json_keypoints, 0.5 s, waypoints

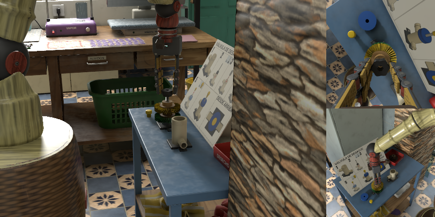R 494 428 142, -1 -1 -100, 91 -42 0, 39. Camera 229 -1057 588, 16 93 -33, 99 -17 -1
{"arm": {"points": [494.8, 428.5, 261.7, 466.9, 439.9, 141.8, 520.9, 415.1, 141.5]}}

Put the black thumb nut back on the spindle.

{"arm": {"points": [494.6, 428.2, 249.1, 472.0, 437.3, 129.2, 515.5, 417.3, 129.1]}}
